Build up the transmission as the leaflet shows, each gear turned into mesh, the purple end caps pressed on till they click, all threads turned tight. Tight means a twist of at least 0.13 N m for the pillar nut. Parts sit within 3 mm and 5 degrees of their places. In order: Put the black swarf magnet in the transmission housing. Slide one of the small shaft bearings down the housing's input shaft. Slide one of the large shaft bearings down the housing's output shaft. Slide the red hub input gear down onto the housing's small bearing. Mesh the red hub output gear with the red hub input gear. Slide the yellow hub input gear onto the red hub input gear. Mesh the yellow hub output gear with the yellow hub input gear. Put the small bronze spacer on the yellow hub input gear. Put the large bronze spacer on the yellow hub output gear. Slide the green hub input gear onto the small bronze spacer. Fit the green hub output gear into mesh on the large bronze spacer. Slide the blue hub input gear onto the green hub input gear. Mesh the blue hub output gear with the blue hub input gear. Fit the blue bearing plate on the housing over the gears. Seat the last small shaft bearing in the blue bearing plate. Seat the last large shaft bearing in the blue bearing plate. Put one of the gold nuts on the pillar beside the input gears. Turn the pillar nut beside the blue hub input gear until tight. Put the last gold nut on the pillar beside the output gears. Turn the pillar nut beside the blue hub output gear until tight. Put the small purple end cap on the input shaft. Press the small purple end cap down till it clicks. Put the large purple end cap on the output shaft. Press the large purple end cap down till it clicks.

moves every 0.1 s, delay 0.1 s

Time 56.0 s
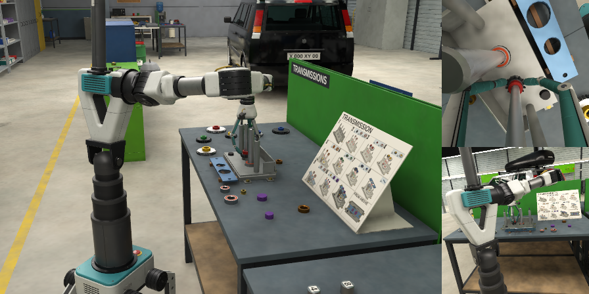C518 R528649689500600500433500574039t500474700i523513699m478513699e511561603

R499450500e497499497
R498438500e498501497
R499431501
R497431503t500497500i502502501m497502501
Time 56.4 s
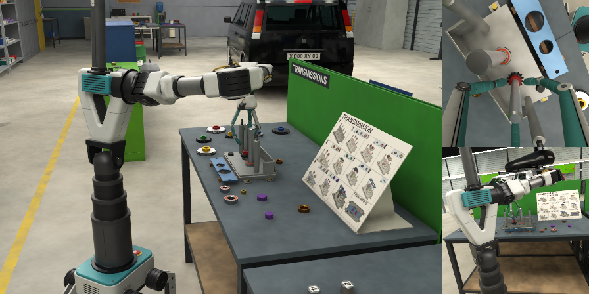C518 R528637689500600500433500574039t500474700i523513699m478513699e510561602

R495439511t500496500i503502501m496502501
R492451521i503502500
R488468537m498501500
R485481550
